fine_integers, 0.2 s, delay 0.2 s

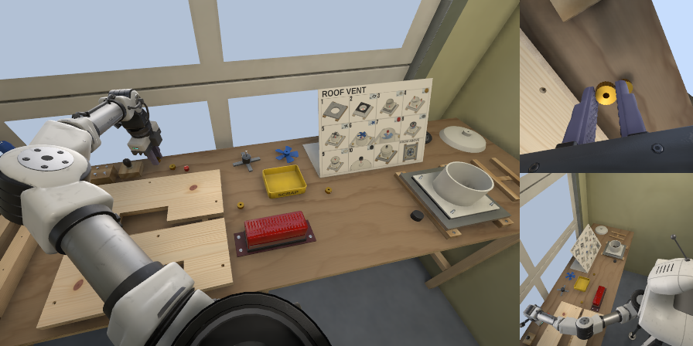R 844 297 75, 8 -2 -100, 98 -19 8, 21. Base. Camera 249 -7 605, 68 -6 -73, -9 -100 0
84449,29717,7535,23738,19541,811,2058,0,0,0

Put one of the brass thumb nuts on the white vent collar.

81393,19024,10599,20108,20301,1992,1066,-13,-23,-2
